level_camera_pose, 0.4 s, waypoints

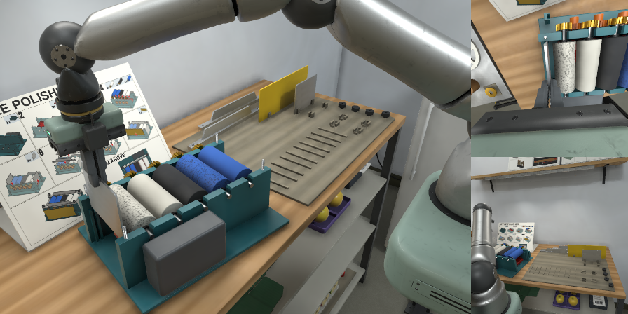R -240 384 567, 0 100 0, 76 0 65, 4. Base. Camera 1408, 0 52 86, 100 0 0
R440596392500600500576500565004 B500500500

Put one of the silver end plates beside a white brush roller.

R440603392500600500576500565000
